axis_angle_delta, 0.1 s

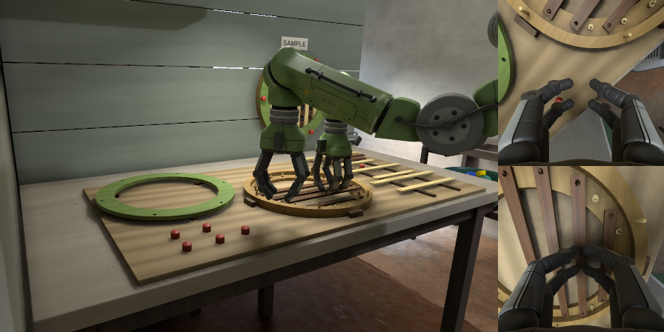R 475 -229 45, 0 -1 -100, -58 82 -1, 3, tips 18 -9 145, 18 10 145, -18 11 145, -18 -11 145. L 612 -39 91, 0 0 -100, -97 25 0, 24, tips 18 20 147, 18 -20 146, -18 -19 146, -18 20 146. Base. Camera 636 739 350, 6 -97 -25, -100 -7 3

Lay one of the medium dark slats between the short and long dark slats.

right position: 0.0 -0.1 -0.6; gripper: 0.0; thumb: 0.0 1.2 -0.6; index: 0.0 -1.9 -0.9; middle: 0.0 -1.9 -1.0; ring: 0.0 2.0 -0.9
left position: 0.0 0.0 0.0; thumb: 0.0 0.1 0.0; index: 0.0 0.0 0.0; middle: 0.0 0.0 0.0; ring: 0.0 0.1 0.0
base: 0.0 0.0 0.0
